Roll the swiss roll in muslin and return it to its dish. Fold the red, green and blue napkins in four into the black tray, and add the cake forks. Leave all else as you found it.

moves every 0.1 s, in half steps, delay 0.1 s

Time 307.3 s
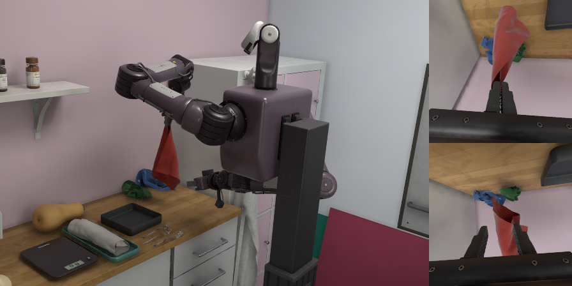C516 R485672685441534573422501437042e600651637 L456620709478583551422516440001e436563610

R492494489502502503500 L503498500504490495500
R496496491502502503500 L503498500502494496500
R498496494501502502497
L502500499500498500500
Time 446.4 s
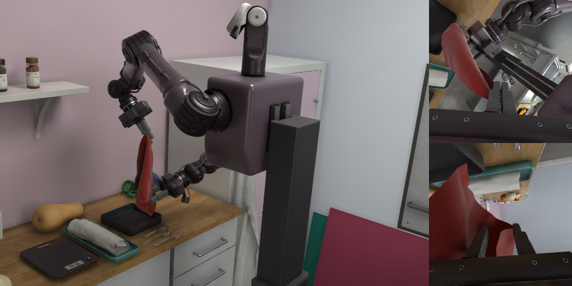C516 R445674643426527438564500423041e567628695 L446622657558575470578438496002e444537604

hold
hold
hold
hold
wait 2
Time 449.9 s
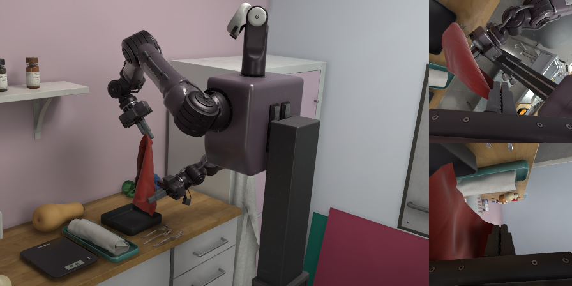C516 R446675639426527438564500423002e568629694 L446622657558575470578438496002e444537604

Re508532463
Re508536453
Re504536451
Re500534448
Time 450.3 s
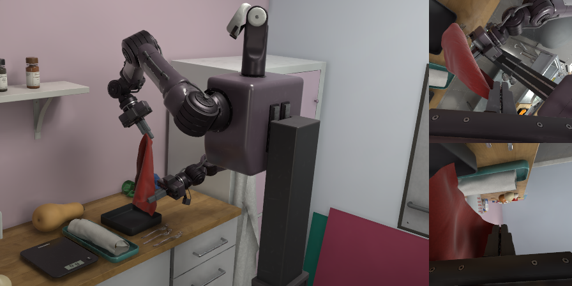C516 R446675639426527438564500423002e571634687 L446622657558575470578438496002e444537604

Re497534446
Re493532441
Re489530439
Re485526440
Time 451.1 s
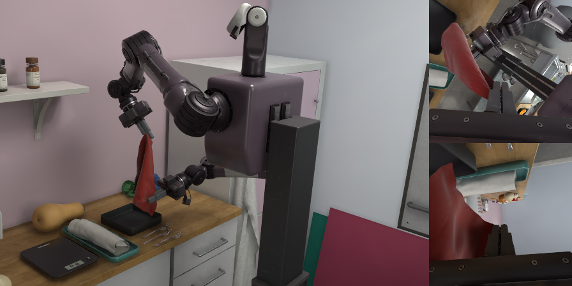C516 R446675639426527438564500423002e568647661 L446622657558575470578438496002e444537604

hold
hold
R502498499
R502498499502500499500
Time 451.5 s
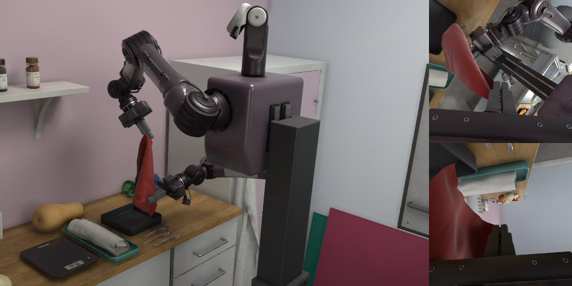C516 R446675639426527438564500423002e568647660 L446622657558575470578438496002e444537604

R503498500503502498500e498502497 L502498496501500502500
R505498504508502497500e500500497 L502496496504500502500
R509500509514504495500 L502496496504502502500
R512498514517504493500 L500496497505502504500
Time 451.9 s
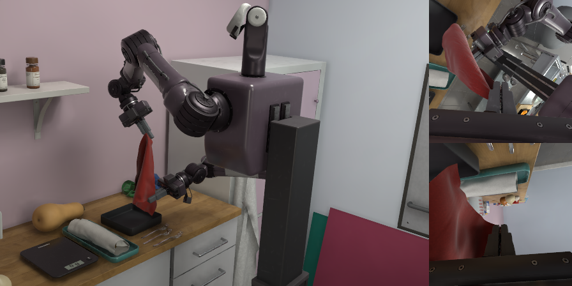C516 R447675640426531441563502422002e569647659 L446622657557577471579439495002e443537603

R515498519523506491500 L502494499506502505500
R516498523528506490500 L502492499509502506500
R517498525529508489500 L500494497510502508500
R517496527531508488500 L500494497511502509500
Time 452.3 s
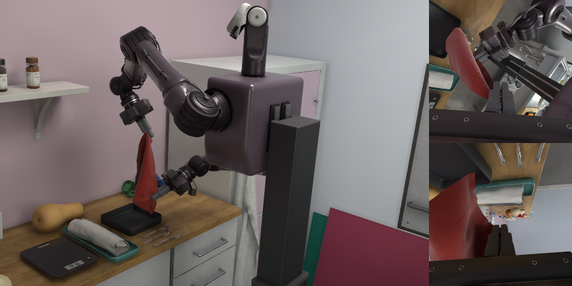C516 R450674646426546451560513421002e573646661 L446621657554580474581443490002e443535601

R519496531534508489500 L499494496511504509500
R520496532534508489500 L500494497511504509500
R522494531534510489500 L500496497511504509500
R522494531531508488500 L502496499511504509500
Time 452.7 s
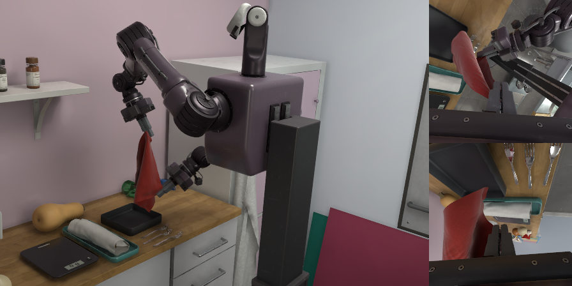C516 R454673654429564472556529422002e579644664 L446620657546587480585451482002e441530595

R521494529529506489500 L500498497510502508500
R519492531528506490500 L499498498510502508500
R518492529525508490500 L500498500510504508500
R520492528523506491500 L503500500511504509500
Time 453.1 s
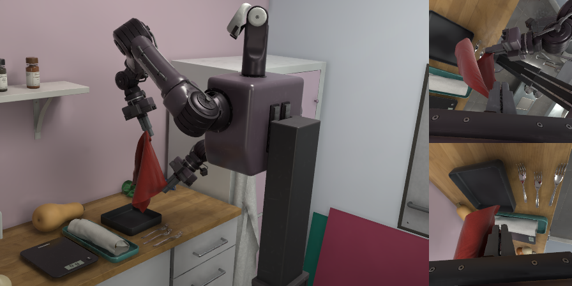C516 R458672660433573488555539426002e580642667 L445620658541590486587456478002e440529591

R521490529523506491500e504496509 L504500499511504509500
R520488532524506493500e504496509 L504500499511504509500
R522490531521506492500e504494517 L506500501511504509500
R522490531521506492500e504490519 L508500504511504509500
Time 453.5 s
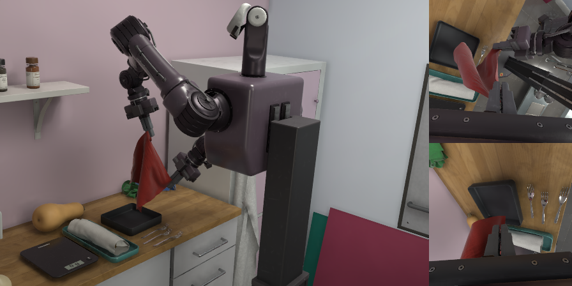C516 R463670667437578505555548432002e582641669 L446620658534594492589465471002e439527587

R520488532523506491500 L506502505511504509500
R521486534523506491500 L508502504514504510500
R521486534521506492500 L509500506514504510500
R520486532520504493500 L509500506512504511500
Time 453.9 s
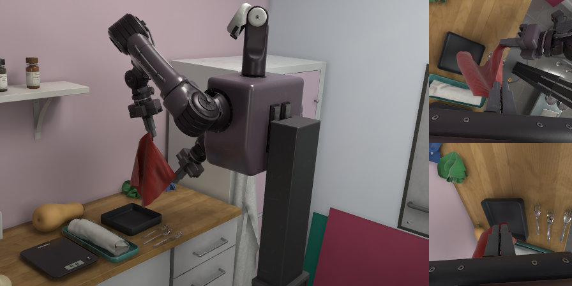C516 R468667676444580522555556439002e584637676 L448621660527596501590476465002e438526583

R521486534520504493500 L509500506512504511500
R523484533520504493500 L510502508511504509500
R523486533518504495500 L510502508513504508500
R520486532515504494500 L507500507514504510500
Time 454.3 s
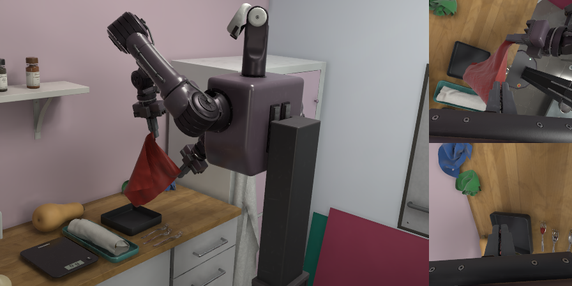C516 R472665683448578534556562445002e586633682 L450621662520598508591484461002e438525582

R521486529514504495500 L507500507512504511500
R521486529514504495500 L509500506512504511500
R521484529512504496500 L510502508512504511500
R521484529511504495500 L510504508514504510500
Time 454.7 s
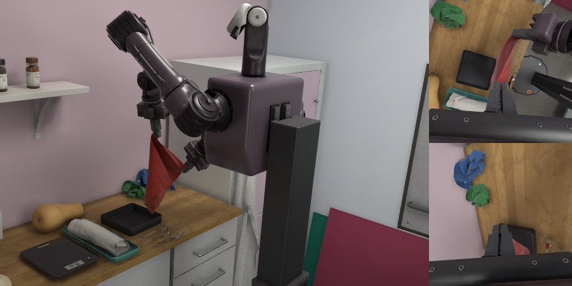C516 R476662690452576543557565450002e588628687 L451622664513598518590496457002e438524580

R522484531511502495500 L510508508514504510500
R522484531512502496500 L509508509512504511500
R522482531512504496500 L510510510512504511500
R523482533509504496500 L512512511514504510500
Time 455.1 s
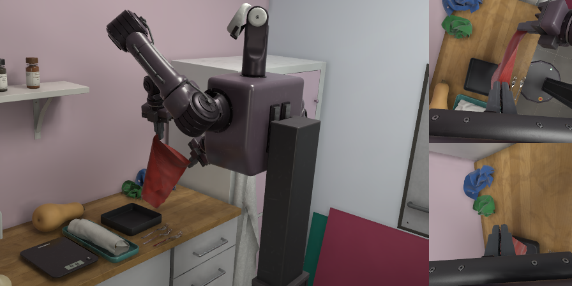C516 R481658698455573551558567454002e591625688 L453624667506596527589507455002e438524579

R522482531509502496500 L512514511514504510500
R521482529510502498500 L512516511512506511500
R522482531510502498500 L511516512512504511500
R521484529508502497500 L511516512514504510500
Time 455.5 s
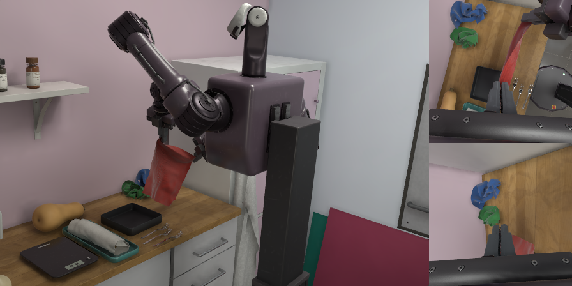C516 R485655705458571557559569458002e594623689 L456627671500593536586518453002e438524581

R520484528506502498500 L512516511514504510500
R517486525506502498500 L511518509512504511500
R516488523506502498500 L511518509511504509500
R515490521 L511516509511504509500
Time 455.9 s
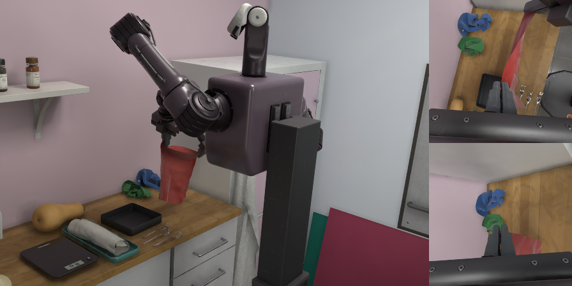C516 R490651713460569561559570460002e599621688 L459632674494589546583531452002e439526586

R515492519503500498500 L510514508511504509500
R513494515 L509516506510504508500
R512494514 L508516504509502506500
R512498514 L508516504509502506500
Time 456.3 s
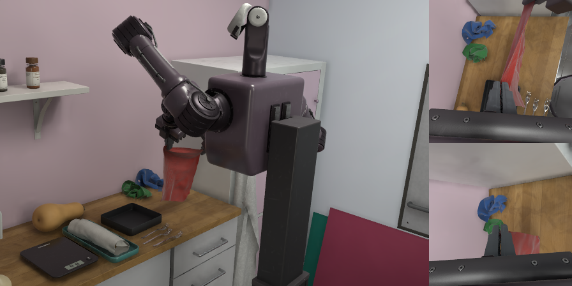C516 R492650717460568561560570461002e600621686 L461635676490585552579538453002e440527589

R512498514 L509518506510502508500
R512498514 L511518505509502509500
R511498512 L510518503507502507500
R511498512 L510520503507504507500
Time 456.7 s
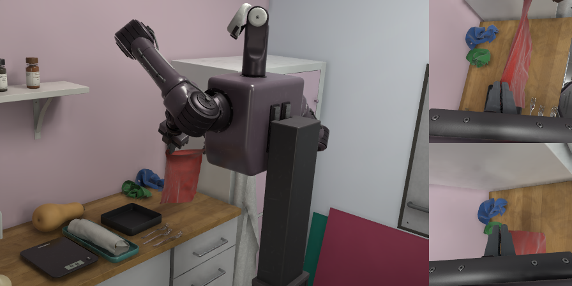C516 R495650720460568561560570461002e603619686 L463639679487580558577545454002e440530593

R511498512 L508520504507504507500
R510498510 L507518503507502507500
R509498509 L506518501506502505500
R509498509 L507516500506502505500
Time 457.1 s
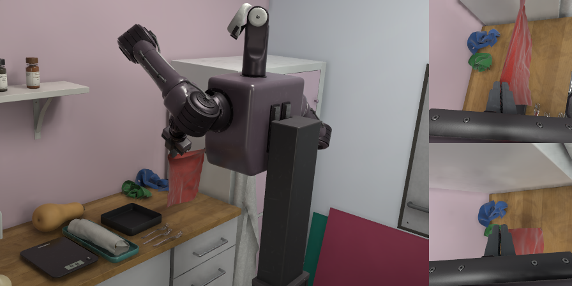C516 R497650723460568561560570461002e605617686 L465644681485576564573552455002e442534599

R507498507 L504514499505500504500e511508519
R506496505 L503510498502500503500e509506516
L500506497502500503500
R504498499 L499504496
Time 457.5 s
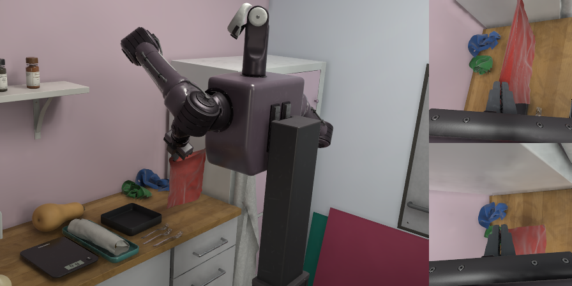C516 R498650725460568561560570461002e606616686 L466647682484573566572555457002e443535602

hold
R502498499
hold
hold
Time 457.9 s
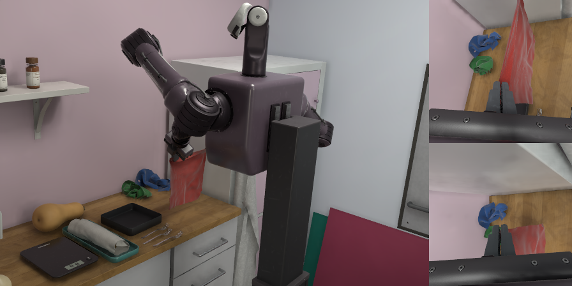C516 R498650725460568561560570461002e606615686 L466647682484573567572555457002e443536602

L497500495
hold
hold
R502500499 L497500492500500500500
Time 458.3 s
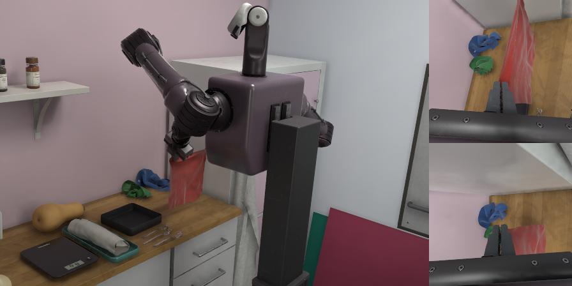C516 R498650725460568561560570461002e606615686 L466647682484573566571555457002e443536603

R502502499 L497502492502502499500
R502504499499500498500 L495504493502502496500e484510491
R503504500498502497500 L495506493501502494500e472518485
R501506502497502495500 L493508493503504493500e467524481
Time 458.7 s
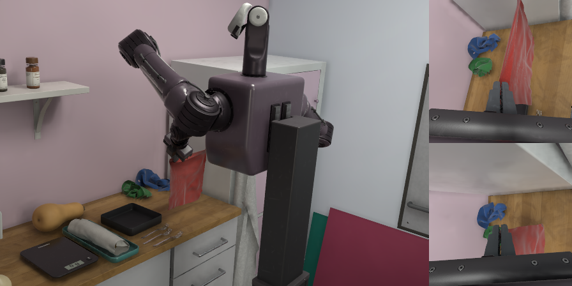C516 R498651725461569561561569460002e606615686 L466648682486572568572554457002e441537601

R501508502497502495500 L493510493504504492500e465526478
R504508502497502495500 L494510492506504491500e464528476
R504508502497502495500 L494510492505504489500e466530475
R504508502497502495500 L494510492505504489500e467530474
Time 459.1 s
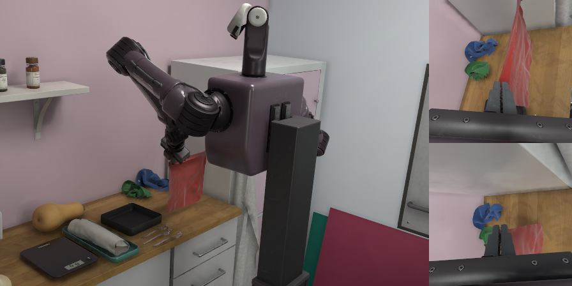C516 R498654725464573558563565457002e600625681 L466650682495569572575550457002e432544596

R505508504498502494500 L493510490504504492500e470530475
R505506504498500494500e475518496 L493508490503502493500e474528477
R504504502498500497500 L491508491504502495500e475528478
R504504502498502497500 L491506491502502496500e482520481
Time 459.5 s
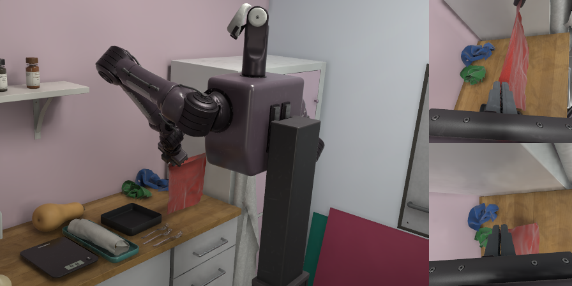C516 R498655725466575557565562456002e597629680 L466652682501567574577547457002e427549592

R505502504 Le486516483
hold
L493502490498500501500
hold
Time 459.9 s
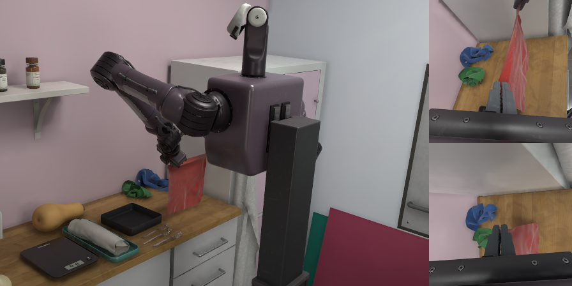C516 R498656726467576556565561455002e594631679 L466653682503566575577546456002e424553589

hold
hold
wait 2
R502498503 L493504493e494508495
R502500503503502500500 L492508496498500501500e490518492
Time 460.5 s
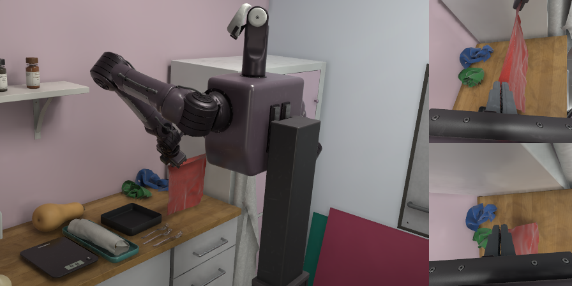C516 R498656726467576556565561455002e594631679 L466653682504566575577546456002e424553589

R500500503504502499500 L492512499500500500500e489524491
R496502505506500501500 L494516499500502497500e489530491
R493504505 L494520502500504497500e489530491
R495504503504500502500 L492518506500504497500e490532492
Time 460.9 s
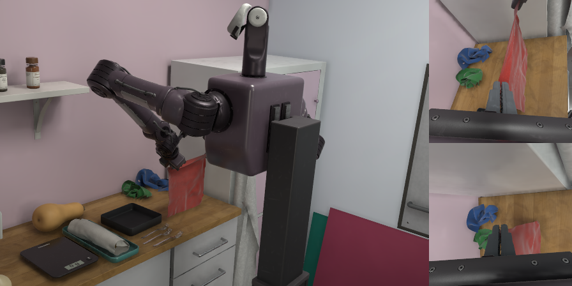C516 R498658726467575558565562456002e597627682 L465656683506565576577545455002e422559587

R493504505 L492518503500504497500e491530491
R493506505503500500500e503482518 L492516503500504497500e493528493
R492506506e496486515 L489514505499504498500e494526495
R489504508e489494512 L486512508499504498500e495520493
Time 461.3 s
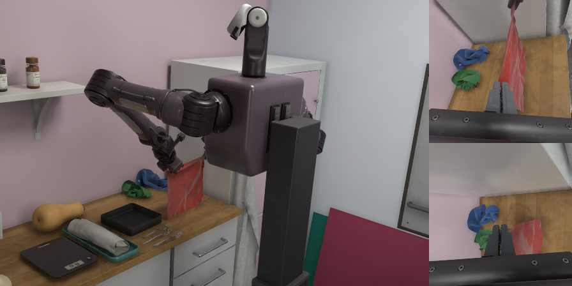C516 R496659728467574559564563457002e599622686 L464660685510564576577543453002e420566585

R485506510500500500500e480508507 L483512507497504500500e497520495
R485506513499500498500e473514504 L480508509496504498500e497518495
R483506514499500498500 L478508511496504498500e495524493
R482508513499500498500 L476510512496504501500e497526495
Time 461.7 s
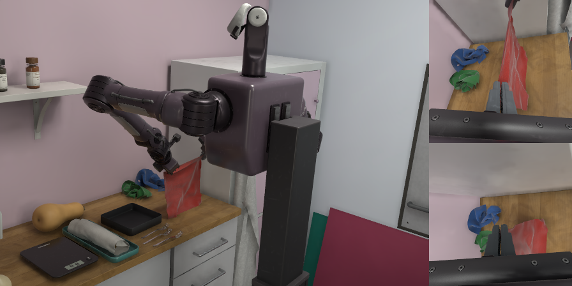C516 R493661731467574558565563456002e597623687 L461662688513565574576541450002e419570585

R480508514499502498500 L476512512496504501500e500518500
R480508514499502498500 L478512511494504499500
R483508514500500497500 L478512511497506500500
R485510513500500497500 L480514509497506500500
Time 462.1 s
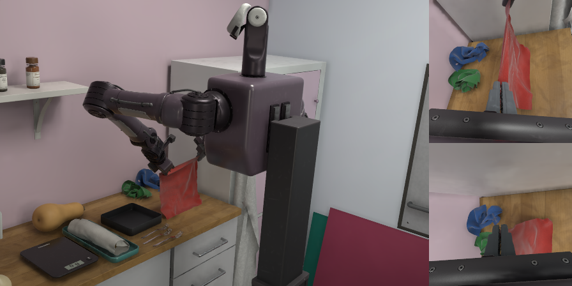C516 R488664734469576558565561455002e591626688 L456665691516567572574539446002e419574585

R484514511498500497500 L480516509496504501500
R482514513 L480516509496504501500
R483516514499500498500 L478518511497506500500
R483516514499500498500 L478518511497506500500
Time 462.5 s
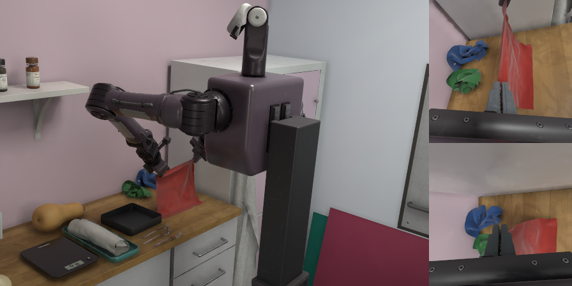C516 R485667737470577557566559454002e586627690 L452669695519569570572538443002e420575587

R482516513499500498500 L480518509497504500500
R484516511499500498500 L479518508496504501500
R485516510499500498500 L481516508496506501500
R486514512499502498500 L481516508498506501500e508520511
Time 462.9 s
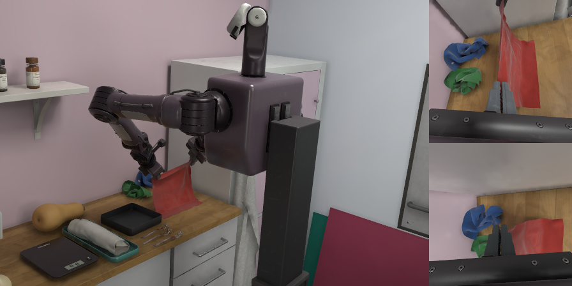C516 R481672741471578555567558453002e582627691 L448673698522570568570537439002e422578590

R485516510 L480516507498504501500e507528510
R485514510500500497500 L480516507498504501500e507526507
R485516510498500497500 L480518507498506501500
R485516513498500497500 L481518508498506501500
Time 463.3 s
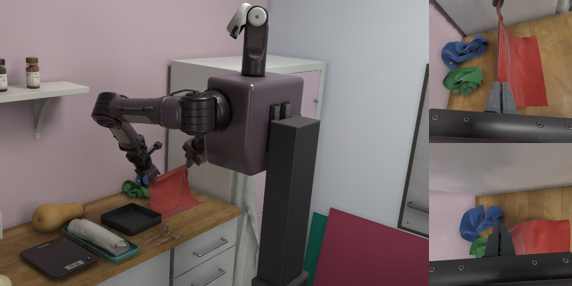C516 R477676743473579555568556452002e578627693 L445677701525571566568536436002e423583592

R486514512498500497500 L481518508498506501500
R488514511 L483516507498506501500
R489512508499500498500 L483514504498504501500
R490510507 L487510502498504501500
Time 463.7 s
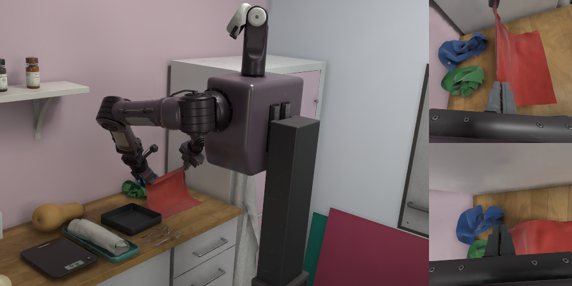C516 R474680746475581553569554451002e573628693 L442681704528571564565536433002e426586596

R493506505 L488506501
R497504502500500497500 L489504498498502501500
hold
R499496498
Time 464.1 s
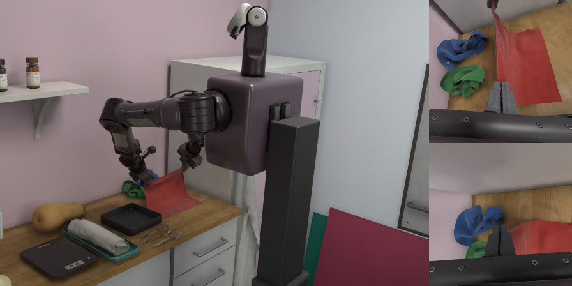C516 R473682747475582552570552451002e571628694 L440683705529572563563536431002e428588598

hold
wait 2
R503498498 L500500493
R507500495501502502500 L500500490500502503500
R509502491502500503500 L504502488502506506500
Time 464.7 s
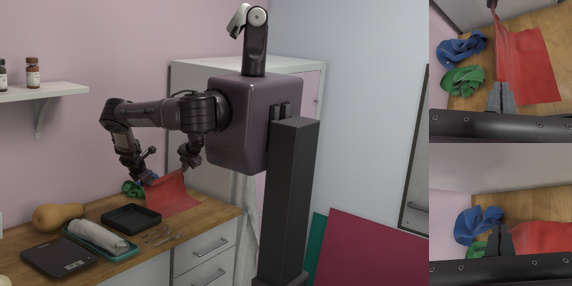C516 R473682747475581553569553451002e571628694 L441683705528572563562536431002e428588598

R511502488 L506504484503508508500
R515504487504500502500 L509504481503510508500
R517506486504500502500 L511504480504510509500
R516508484504500502500 L509506481502510510500e497508492
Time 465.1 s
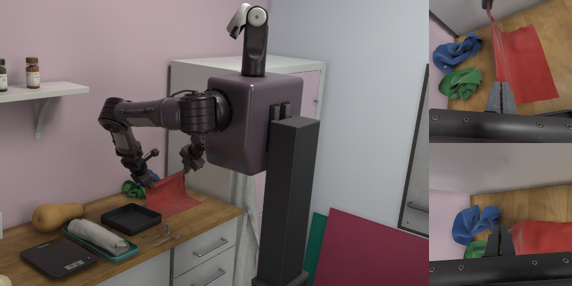C516 R475683745474580554568555452002e575627694 L443684703529572563556541428002e427587597

R514508485504500502500 L509506481502510510500e497510492
R515510487503500505500 L509506481504510509500
R517510486 L511508480504510509500
R517512483502498503500 L512510479504510509500
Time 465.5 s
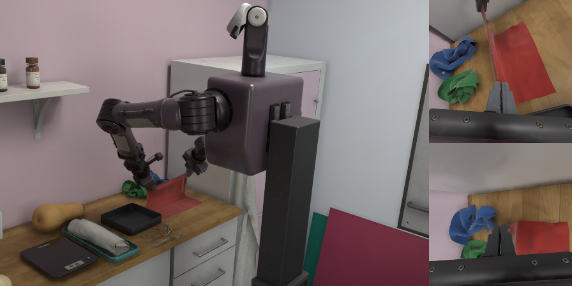C516 R479686742471578555567558453002e581624694 L446687700528572563546548425002e426588595

R519514485505498504500 L512510479504510509500
R520516483505500504500 L512512479502510510500
R517516483503500505500 L513512481502510510500
R517516483 L512512482504510509500
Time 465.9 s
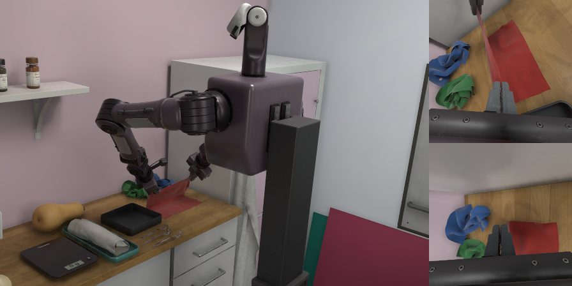C516 R482689739469576557565561455002e585622695 L449689697528572563538552424002e426588595

R517518483502498503500 L512514482504510509500
R516518484503498505500 L512514482503510508500
R515518487 L512514482503510508500
R514518488504500502500 L511514485503510508500
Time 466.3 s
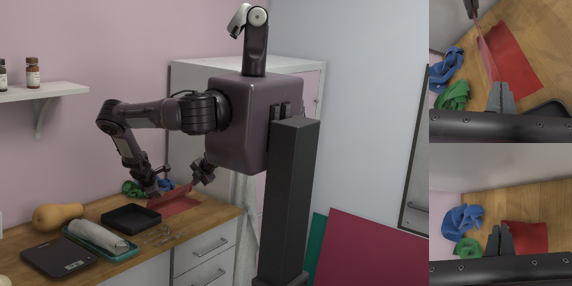C516 R486694736466574557564563456002e588620695 L452692694528572563529556423002e426589595

R514520488 L510514486503510508500
R514522488502500503500 L508514487503510508500
R512522489 L508516487503510508500
R512520489503500500500 L506516488503510508500
